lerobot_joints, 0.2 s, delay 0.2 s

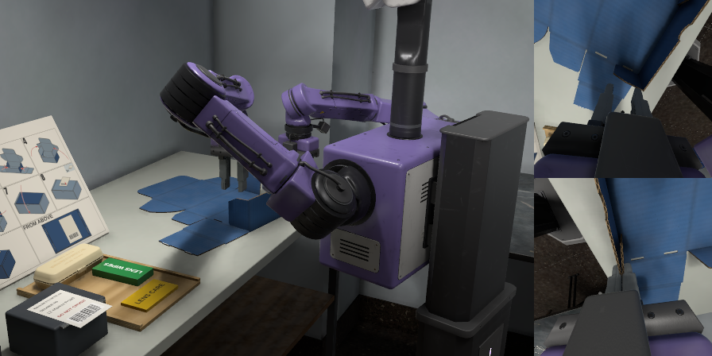R joints 89 48 102 119 -41 -125 24, 417 -139 912, 0 0 -100, 100 3 0, 6. L joints 134 26 59 105 -27 -89 18, 445 67 955, 0 0 -100, -95 -32 0, 32. Torso joints 639. Base. Camera -559 1136 1475, 61 -72 -33, -76 -65 1
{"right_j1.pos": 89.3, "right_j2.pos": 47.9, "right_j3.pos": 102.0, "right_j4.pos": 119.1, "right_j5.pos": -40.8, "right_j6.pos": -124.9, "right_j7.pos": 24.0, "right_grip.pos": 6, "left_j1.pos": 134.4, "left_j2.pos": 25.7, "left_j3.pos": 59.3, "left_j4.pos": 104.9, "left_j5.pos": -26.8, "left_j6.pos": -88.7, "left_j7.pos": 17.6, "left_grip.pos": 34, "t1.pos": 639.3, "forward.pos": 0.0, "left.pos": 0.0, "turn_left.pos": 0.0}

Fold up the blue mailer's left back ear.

{"right_j1.pos": 89.2, "right_j2.pos": 48.0, "right_j3.pos": 102.1, "right_j4.pos": 119.1, "right_j5.pos": -41.0, "right_j6.pos": -124.8, "right_j7.pos": 23.8, "right_grip.pos": 0, "left_j1.pos": 135.2, "left_j2.pos": 24.6, "left_j3.pos": 52.2, "left_j4.pos": 99.7, "left_j5.pos": -25.8, "left_j6.pos": -85.5, "left_j7.pos": 28.4, "left_grip.pos": 34, "t1.pos": 639.3, "forward.pos": 0.0, "left.pos": 0.0, "turn_left.pos": 0.0}
